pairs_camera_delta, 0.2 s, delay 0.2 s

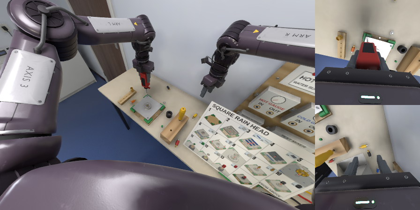R 266 -67 571, 1 58 81, 84 -44 31, 50. L -77 -159 646, 0 58 81, 87 40 -29, 42. Base. Camera 635, 0 -58 -81

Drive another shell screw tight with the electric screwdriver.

R: position x=+0 y=+0 z=+1 rotation rx=-0.1 ry=+0.0 rz=+0.0 | L: position x=+0 y=+5 z=+6 rotation rx=-0.2 ry=+0.4 rz=+0.2 grip=-10 | base forward=+0 left=+0 turn_left=+0.0
